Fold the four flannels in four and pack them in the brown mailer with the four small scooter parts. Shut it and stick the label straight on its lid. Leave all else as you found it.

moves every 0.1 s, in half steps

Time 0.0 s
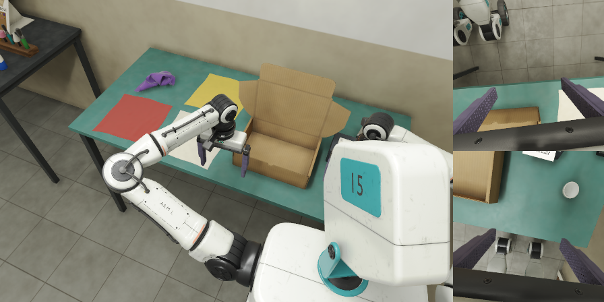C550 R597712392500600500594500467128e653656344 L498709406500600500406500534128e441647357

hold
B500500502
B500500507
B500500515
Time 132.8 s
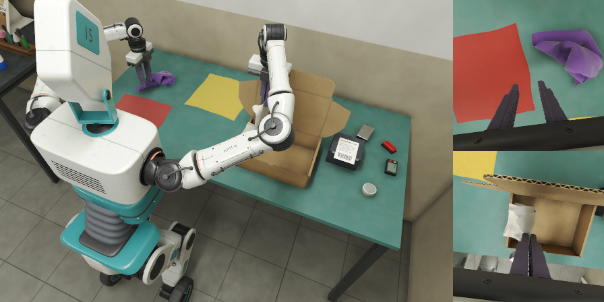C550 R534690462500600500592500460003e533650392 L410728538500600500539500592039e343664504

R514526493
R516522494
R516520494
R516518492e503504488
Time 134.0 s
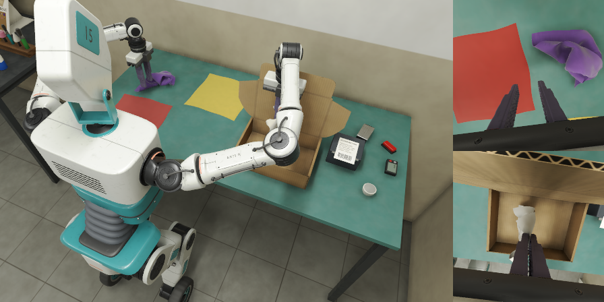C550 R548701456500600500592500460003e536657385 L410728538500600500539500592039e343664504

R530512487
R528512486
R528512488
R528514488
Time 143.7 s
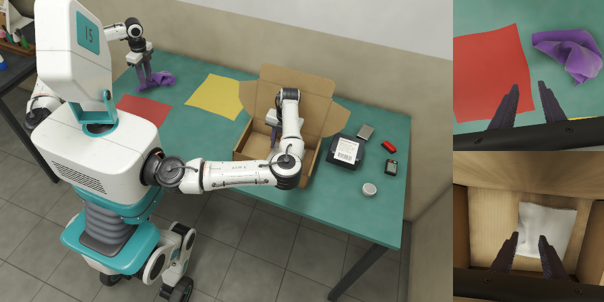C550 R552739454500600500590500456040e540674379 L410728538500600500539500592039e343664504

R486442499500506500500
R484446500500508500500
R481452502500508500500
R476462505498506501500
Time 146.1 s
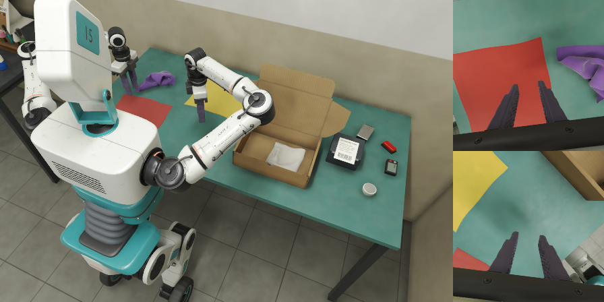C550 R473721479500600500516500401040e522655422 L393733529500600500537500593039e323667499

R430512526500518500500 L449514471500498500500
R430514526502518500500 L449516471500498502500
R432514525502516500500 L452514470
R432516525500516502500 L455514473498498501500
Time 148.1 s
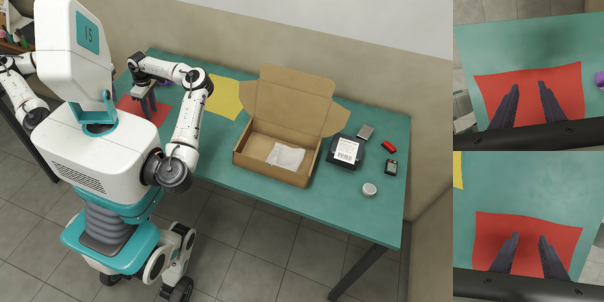C550 R419740500500600500467500406040e477661454 L372740516500600500534500594039e302673487

R500538500 L506538501
R498534500 L504534501
R498530500 L504528501
R500524500 L502524500
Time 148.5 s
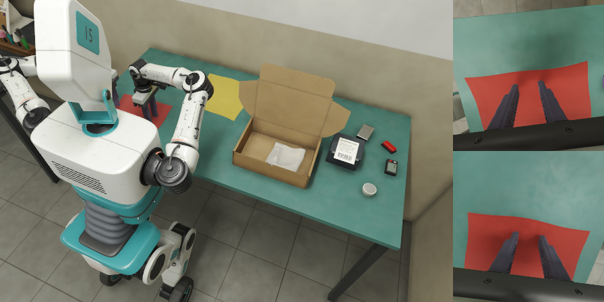C550 R418748500500600500467500406040e477665455 L373748517500600500534500594039e303675489

R502518500 L502518500
R500514500 L500516498e500498500
R500512500 L500512500
R500512500 L500510500
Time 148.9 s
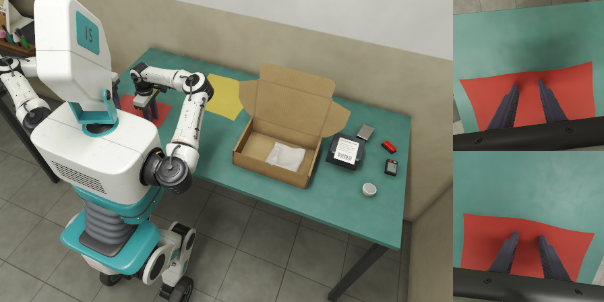C550 R418751500500600500467500406040e477667456 L373751517500600500534500594039e304676489

R500508500 L500508500
R500504500 L500506500
R500502500
R500502500500500500490 L500502500500500500494
hold
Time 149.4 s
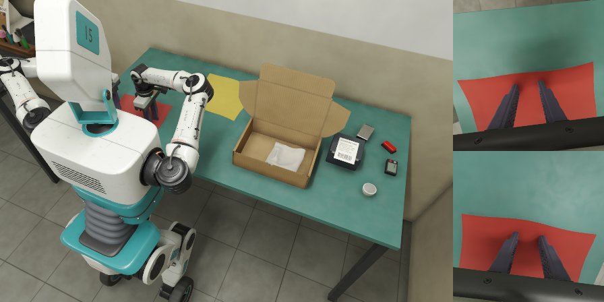C550 R418752500500600500467500406040e477667456 L373752517500600500534500594039e304676489

hold
hold
hold
R500502502500500500504
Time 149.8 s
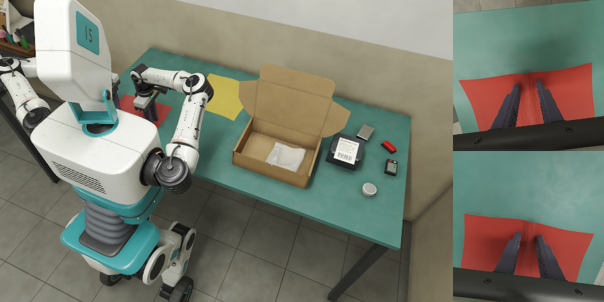C550 R418752500500600500467500406030e477667456 L373752517500600500534500594033e304676489

R500502502500500500497 L500502500500500500494
hold
hold
hold
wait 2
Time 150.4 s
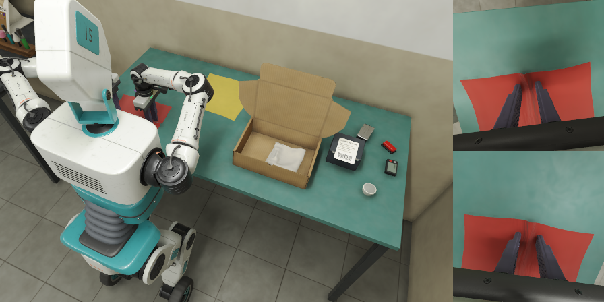C550 R418753500500600500467500406028e476667456 L373752517500600500534500594027e304676489

hold
hold
R502502500500500500493 L500502500500500500494
hold
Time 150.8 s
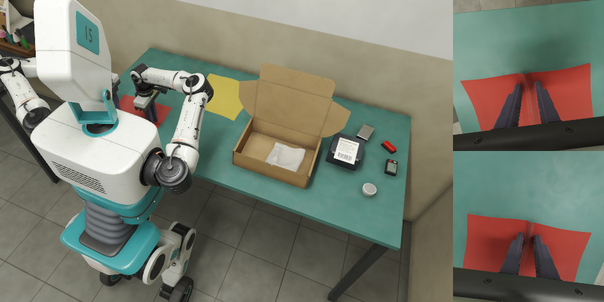C550 R418752500500600500467500406021e476667456 L373752517500600500534500594027e304676489

hold
R500502500
hold
hold
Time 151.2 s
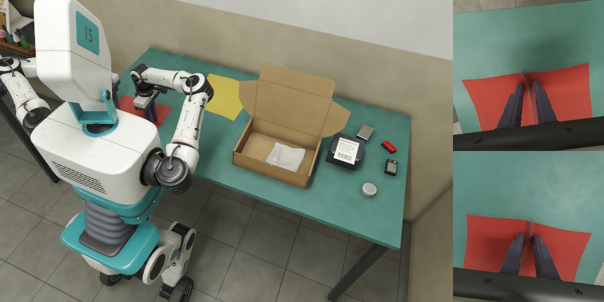C550 R418753500500600500467500406021e477667456 L373752517500600500534500594021e304676489

R500502500500500500495 L500502500500500500494
hold
hold
hold
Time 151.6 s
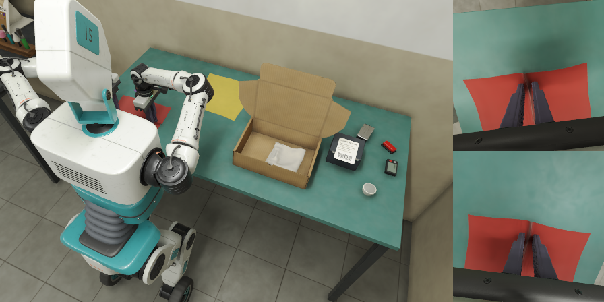C550 R418753500500600500467500406016e477667456 L373752517500600500534500594016e304676489

hold
hold
R500502500500500500494 L500502500498500500495
hold
L500502500500500500495
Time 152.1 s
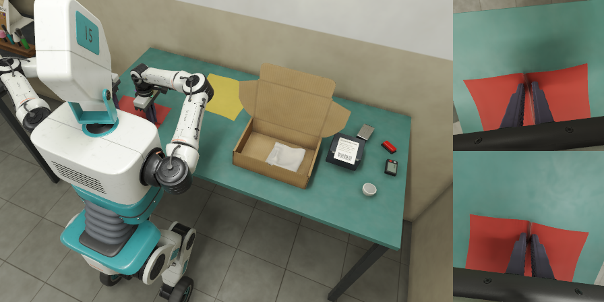C550 R418753500500600500467500406010e477667456 L373752517500600500534500594015e304676489

hold
hold
hold
R502502500500500500497 L500502502500500500496
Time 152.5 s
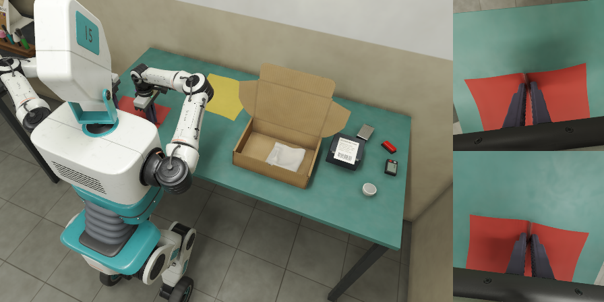C550 R418752500500600500467500406010e477667456 L373752517500600500534500594004e304676489

R502502500500500500497
R500502500500500500497 L500502500500500500504
hold
R500502500500500500495 L500502500500500500495
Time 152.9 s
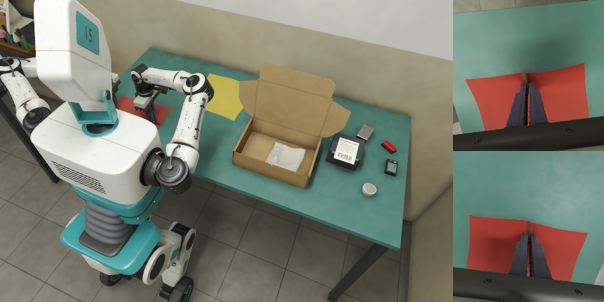C550 R418752500500600500467500406002e477667456 L373752517500600500534500594006e304676489

hold
hold
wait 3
R502492500 L500492500
R501480502 L502480500
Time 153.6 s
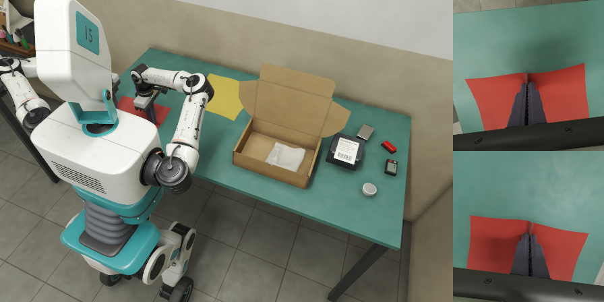C550 R419752500500600500467500406002e477667456 L373752517500600500534500594002e304676489

R503474503 L505474503
R505472503 L505472503
R507472504 L507472504
R509470504 L509472504
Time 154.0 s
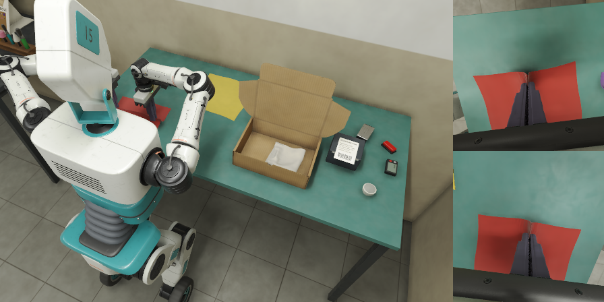C550 R420746500500600500467500406002e478664455 L374746517500600500534500594002e304674489

R513468505 L513468507
R517466508 L517464508
R524462512 L524460512
R530458513 L530458513e529474515
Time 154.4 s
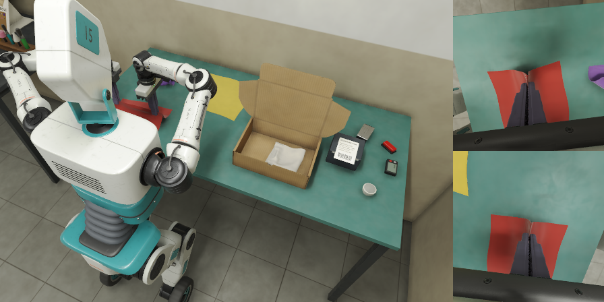C550 R423738502500600500467500406002e480661453 L378738519500600500534500594002e308671492

R533454516 L533456516
R535454517 L535454517
R535456517 L535456517
R535458517 L535460517
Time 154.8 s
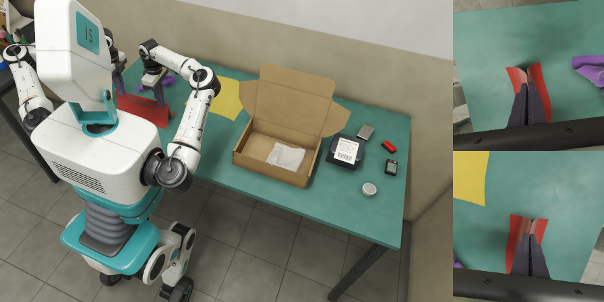C550 R431728506500600500467500406002e483658451 L385728523500600500534500594002e316666495

R531464516 L531464516
R526470512 L528470513
R520478509 L520478509
R513488505 L513486505
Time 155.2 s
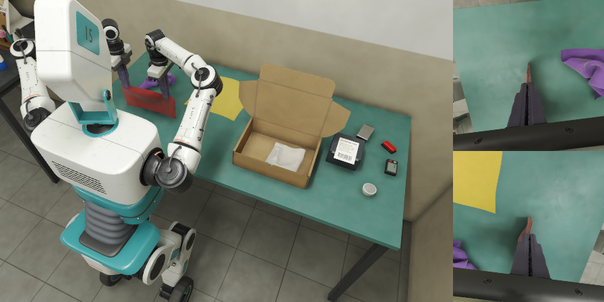C550 R437722508500600500467500406002e485655450 L391722525500600500534500594002e322663498

R504496499 L504496501
R499504494 L498504493
R496508489e505494497 L495508486
R494510484e507494496 L494510484
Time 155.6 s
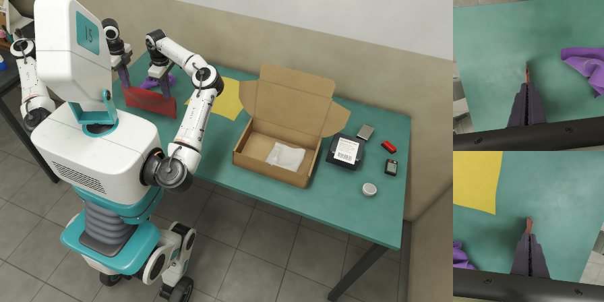C550 R437722507500600500467500406002e485655450 L392722524500600500534500594002e322663498

R492510482e507494496 L494510482
R493510480 L494510482
R493510478 L493510480
R493510478 L491510477
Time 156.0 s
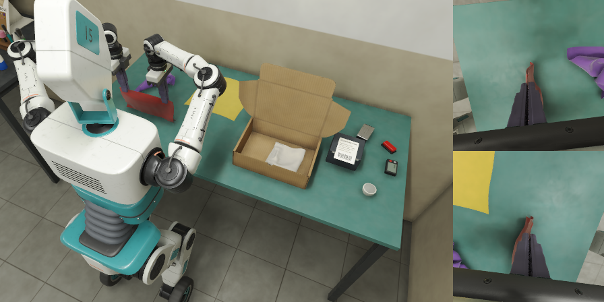C550 R435724503500600500467500406002e488654449 L390724520500600500534500594002e319664497

R491510475 L490510475
R491510475 L490510473498500500500
R491510475 L490512473
R492510473 L492512473e487500493
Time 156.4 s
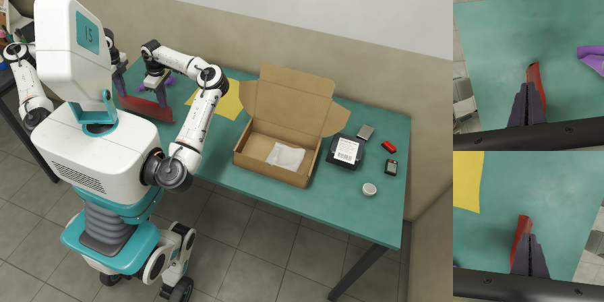C550 R434726498500600500467500406002e490653448 L388726514500600500534500594002e316665495

R490512473 L492512473e489500493
R490514475 L491512475e487502493
R491514477 L491514477
R493514476 L491514477
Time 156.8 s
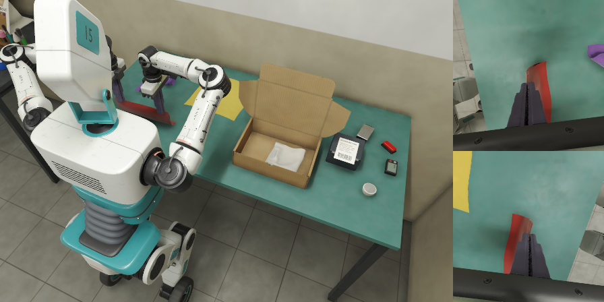C550 R432729492500600500467500406002e491653447 L386729509500600500534500594002e313666494

R491516475 L491516475
R491516477 L491516475
R491518477 L491518477
R491518477 L491518477
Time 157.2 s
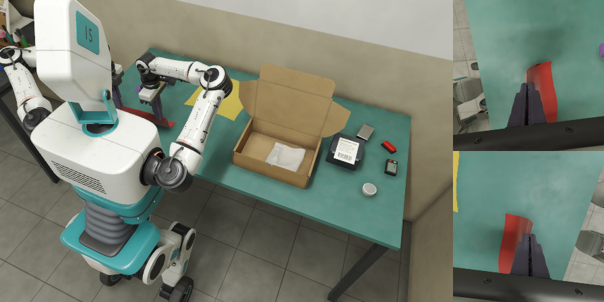C550 R430733487500600500467500406002e492653447 L384733504500600500534500594002e310667492

R491518477 L493520478
R493520478 L493520478
R493522478 L493520478
R491522475 L491520477
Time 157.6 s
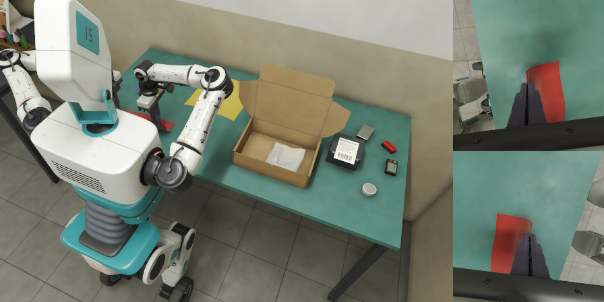C550 R428737482500600500467500406002e493654447 L383737499500600500534500594002e308669491

R491522477 L491522477
R491522477 L491524477
R493524478 L493524478
R493524478 L493524478
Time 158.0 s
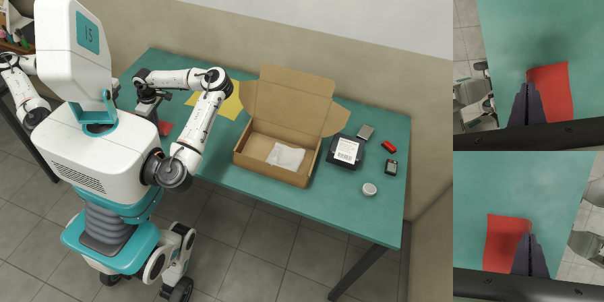C550 R426742477500600500467500406002e493655447 L381742494500600500534500594002e306672490

R493524478 L491526477
R491526477 L491526477
R491528477 L493526478
R493526480 L493524480
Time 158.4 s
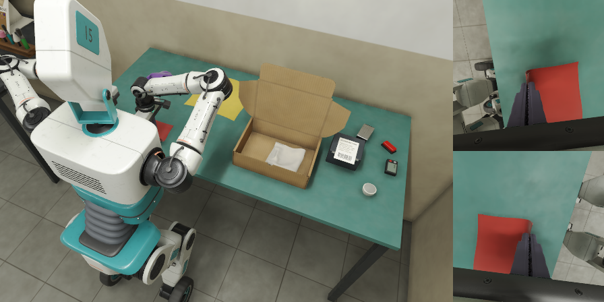C550 R425748472500600500467500406002e492657448 L379748489500600500534500594002e304674489

R497514487 L495516486
R499504496 L499506496e498496500
Le502492500
hold
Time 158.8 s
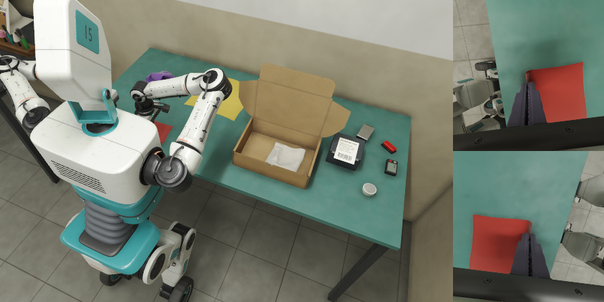C550 R424750470500600500467500406002e491657449 L378750487500600500534500594002e304674489

hold
hold
hold
R500502500496500501510 L499500498496500501510
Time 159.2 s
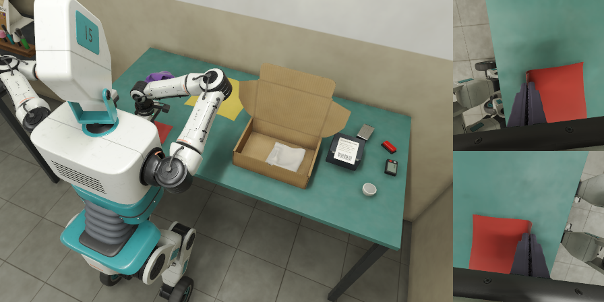C550 R424750470500600500467500406002e491658449 L378750487500600499534501594002e304674489

R499504498491500504500 L499502496491500504500
R499502496488500505500 L499502496489500504500
R498502493489500504513 L498502493489500504514
R496500491491500502500 L496502491493500504500
